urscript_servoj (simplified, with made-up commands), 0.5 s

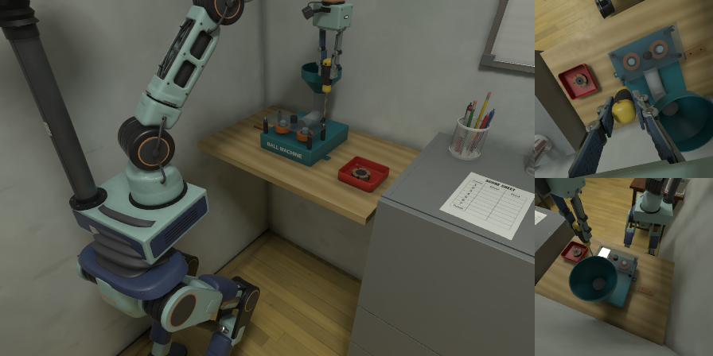R joints 25 33 -2 52 1 95 -8, 547 -247 1097, 0 0 -100, 31 95 0, 32. Torso joints 260. Base. Camera -446 -622 1425, 70 43 -57, 50 -86 -2
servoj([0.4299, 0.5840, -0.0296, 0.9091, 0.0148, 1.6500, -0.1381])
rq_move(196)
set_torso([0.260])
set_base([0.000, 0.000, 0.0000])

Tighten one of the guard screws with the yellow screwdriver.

servoj([0.5312, 0.5739, 0.1704, 0.9299, -0.0947, 1.6429, -1.2341])
rq_move(213)
set_base([0.000, 0.000, 0.0001])
